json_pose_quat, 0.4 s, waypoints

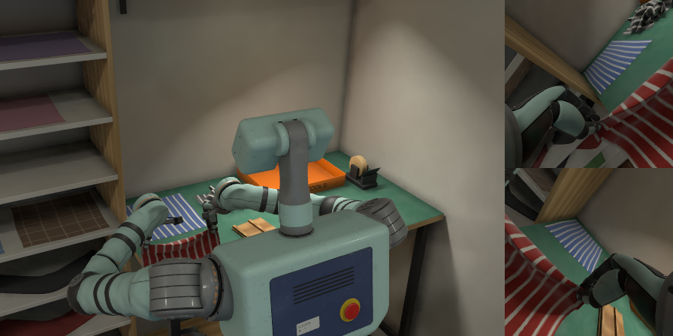R 620 -76 96, 9 0 -100, 100 0 9, 0, tips 13 25 104, 16 36 103, 3 36 103. L 628 126 97, 9 0 -100, -100 0 -9, 0, tips 13 -27 104, 18 -37 104, 4 -37 104. Base. Camera -705 539 1013, 78 -44 -44, -48 -87 2
{"right": {"position": [0.620, -0.076, 0.096], "rotation": [0.032, 0.707, 0.706, 0.031], "gripper": 0.000, "thumb": [0.013, 0.025, 0.104], "index": [0.016, 0.036, 0.103], "middle": [0.003, 0.036, 0.103]}, "left": {"position": [0.628, 0.126, 0.097], "rotation": [0.033, -0.705, 0.708, -0.030], "gripper": 0.000, "thumb": [0.013, -0.027, 0.104], "index": [0.018, -0.037, 0.104], "middle": [0.004, -0.037, 0.104]}, "base": [0.000, 0.000, 0.000]}

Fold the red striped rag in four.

{"right": {"position": [0.620, -0.077, 0.091], "rotation": [0.034, 0.707, 0.706, 0.035], "thumb": [0.014, 0.038, 0.100], "index": [0.016, 0.029, 0.100], "middle": [0.004, 0.035, 0.102]}, "left": {"position": [0.626, 0.125, 0.093], "rotation": [0.034, -0.705, 0.707, -0.033], "thumb": [0.014, -0.041, 0.100], "index": [0.017, -0.029, 0.100], "middle": [0.004, -0.035, 0.103]}, "base": [-0.001, 0.001, 0.000]}
